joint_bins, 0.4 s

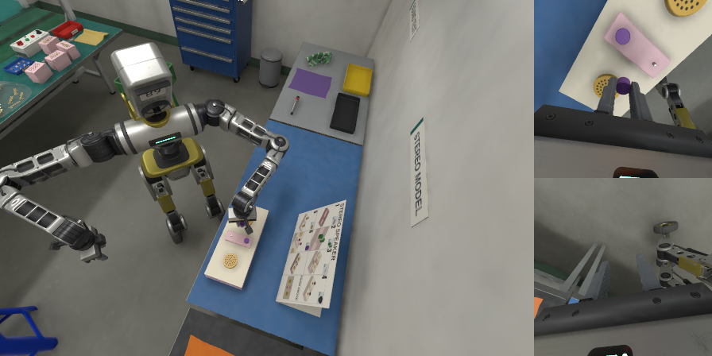R joints 107 86 -114 123 -93 84 -52, 330 -360 953, 0 0 -100, -100 1 0, 40. L joints 76 40 -84 100 79 -90 38, 447 161 920, 0 0 -100, -36 -93 0, 21. Torso joints 436. Base. Camera 814 -7 1932, -44 31 -84, 47 88 8

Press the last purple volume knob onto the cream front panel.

129 128 129 128 129 129 128 93 129 94 119 106 125 134 110 18 127 128 128 128
